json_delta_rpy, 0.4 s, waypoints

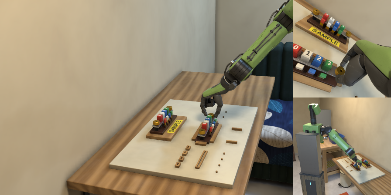R 272 -515 889, 1 -3 -100, 56 -83 3, 15, tips 14 26 124, 15 68 125, 7 45 63, -10 43 56. Base. Camera 1132 647 1491, -42 -84 -34, -89 46 -5

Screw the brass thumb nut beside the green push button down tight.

{"arm": {"position": {"x": -1.8, "y": 1.3, "z": -0.6}, "rotation": {"roll": -3.7, "pitch": 4.4, "yaw": 45.2}, "thumb": {"thumb_x": -0.4, "thumb_y": 0.2, "thumb_z": -0.1}, "index": {"index_x": 0.0, "index_y": -0.1, "index_z": 0.0}, "middle": {"middle_x": 0.0, "middle_y": 0.1, "middle_z": 0.0}, "ring": {"ring_x": 0.0, "ring_y": 0.0, "ring_z": -0.1}}, "base": {"forward": 0.1, "left": 0.0, "turn_left": 0.0}}
